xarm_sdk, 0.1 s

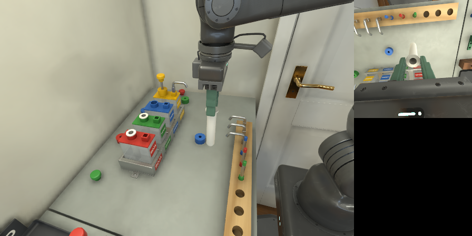R 396 1 261, 0 0 -100, -1 100 0, 31. Base. Camera 342 376 516, 29 -74 -61, -95 -32 -7
arm.set_servo_cartesian([395.5, 1.2, 261.4, 179.8, 0.1, -179.5])
arm.set_gripper_position(239)
base.move(0.0, 0.0, 0.0)

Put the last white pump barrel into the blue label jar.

arm.set_servo_cartesian([440.0, -26.6, 272.4, 180.1, 0.3, -179.4])
arm.set_gripper_position(194)
base.move(-0.1, 0.0, 0.0)
